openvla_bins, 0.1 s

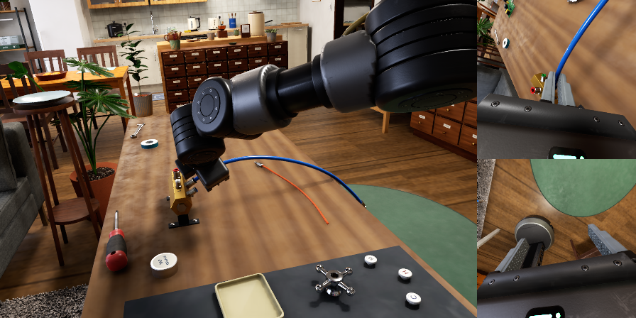R 611 -381 1029, 6 92 38, 54 -35 77, 110. L -70 26 723, -4 30 95, 56 80 -23, 7. Camera 379, -6 -92 -38

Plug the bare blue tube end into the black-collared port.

128 128 128 128 128 128 255 126 129 128 128 128 128 1
